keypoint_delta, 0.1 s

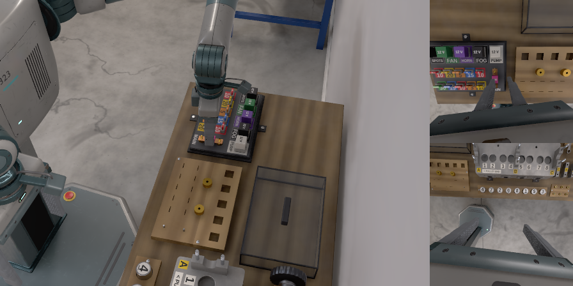R -301 769 415, 0 100 0, -32 0 -95, 128. L -10 1030 879, -1 100 0, -6 0 -100, 35. Camera 1085, 0 77 64, 100 0 0

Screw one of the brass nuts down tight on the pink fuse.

R500500500501500500501500500 L498496471523499503476499496
